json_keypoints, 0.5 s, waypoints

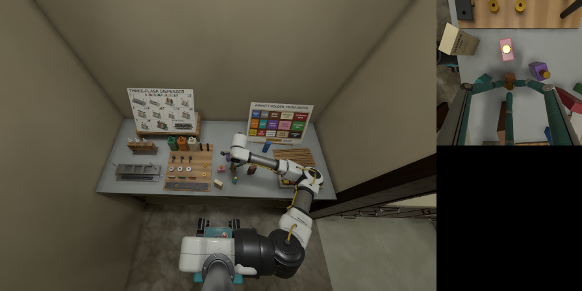R 483 -94 92, 0 0 -100, 87 -50 0, 25, tips 0 -19 199, 16 9 200, -17 10 199. Base. Camera 54 -5 1100, 50 2 -87, 3 -100 0
{"arm": {"points": [483.4, -93.7, 212.5, 463.6, -82.8, 92.5, 502.3, -105.1, 92.4], "thumb": [0.0, -18.9, 199.4], "index": [15.7, 9.2, 199.7], "middle": [-16.5, 9.8, 199.2]}, "base": [0.0, 0.0, 0.000]}

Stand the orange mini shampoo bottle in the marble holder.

{"arm": {"points": [483.8, -92.8, 201.4, 475.4, -88.4, 81.3, 492.7, -98.3, 81.4], "thumb": [0.0, -1.4, 195.0], "index": [-5.5, -2.9, 193.0], "middle": [2.4, -1.3, 193.3]}, "base": [0.0, -0.1, 0.000]}
